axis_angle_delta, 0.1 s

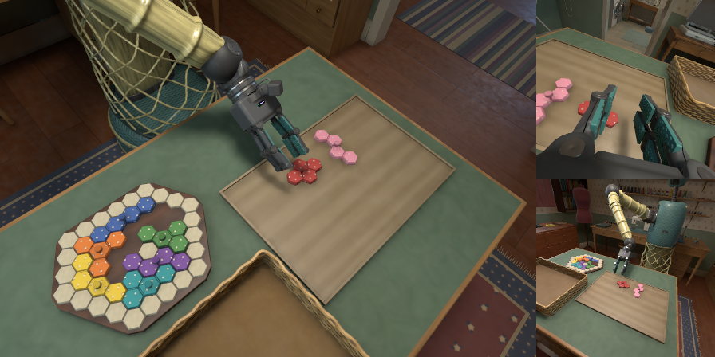R 910 -254 101, 85 -2 -53, -2 -100 0, 40. Camera 1124 -614 676, -31 43 -85, 74 67 7

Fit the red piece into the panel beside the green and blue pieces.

position: 1.5 3.2 -0.9; rotation: 0.03 -0.07 1.00 1.0
